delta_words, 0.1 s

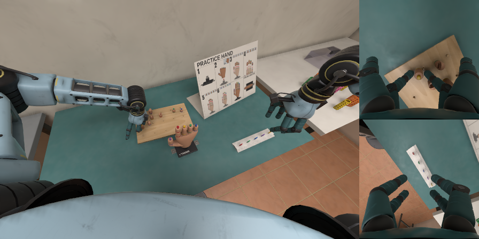R 350 367 232, 0 100 0, 14 0 99, 45, tips 19 -31 131, 19 31 131, -19 31 131, -19 -31 131. L -212 532 320, -25 97 6, 25 0 97, 112, tips 19 84 122, 19 -84 122, -19 -19 132, -19 19 132. Base. Camera 568, 0 83 55, 100 0 0

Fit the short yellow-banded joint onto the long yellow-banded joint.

R right 0 tipaway 0t500499500i500501500m500501500r500500500 Lt500500500i500500500m500515496r500485496 B500500500
